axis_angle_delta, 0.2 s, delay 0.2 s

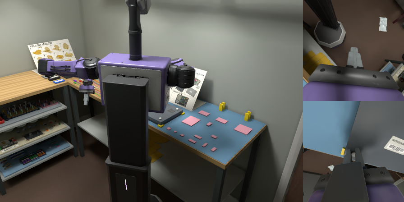R 399 145 48, -1 0 -100, 0 -100 0, 15. L 248 422 81, -56 -9 -83, -17 99 1, 0. Base. Camera -1069 -350 840, 87 21 -45, 24 -97 1

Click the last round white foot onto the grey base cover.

right position: 0.0 -0.1 -0.3; rotation: -0.95 0.26 -0.17 0.1; gripper: 0.8
left position: 0.2 0.1 -0.1; rotation: -0.39 0.92 0.04 0.1
base: 0.0 0.0 0.0
